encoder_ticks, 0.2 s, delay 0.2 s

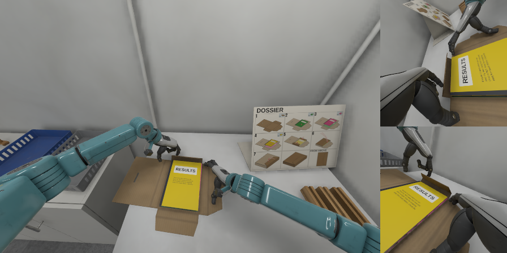R joints 33 40 -63 111 17 -49 73, 440 -76 850, 1 43 -90, 99 9 5, 96, tips 15 -37 105, 21 130 107, 5 131 108. L joints 65 28 -69 77 72 -60 -19, 542 105 899, -5 11 -99, -49 87 12, 48, tips 16 -4 123, 14 -91 124, 6 -43 74. Torso joints 354. Base. Camera 137 1 1421, 77 1 -64, 1 -100 0
2426,2500,1337,3313,2240,1492,2875,96,15,-37,105,21,130,107,5,131,108,2786,2366,1264,2926,2867,1361,1834,48,16,-4,123,14,-91,124,6,-43,74,354,0,0,2048

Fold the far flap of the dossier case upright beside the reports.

2418,2497,1336,3305,2228,1500,2877,96,12,-35,107,21,130,108,2,129,110,2769,2393,1260,2992,2826,1366,1918,46,16,-4,123,16,-87,125,6,-43,75,354,0,0,2048
